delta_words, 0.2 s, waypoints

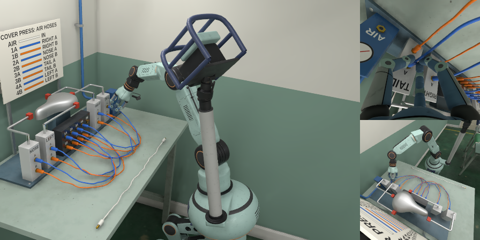R -290 810 1718, -50 87 7, -13 0 -99, 7, tips 0 -20 147, 6 2 148, -7 3 148. Base. Camera 919, 4 44 90, 100 -10 0

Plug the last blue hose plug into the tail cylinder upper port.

R right 0 tipaway 0 close 7t500504500i496499499m504499498
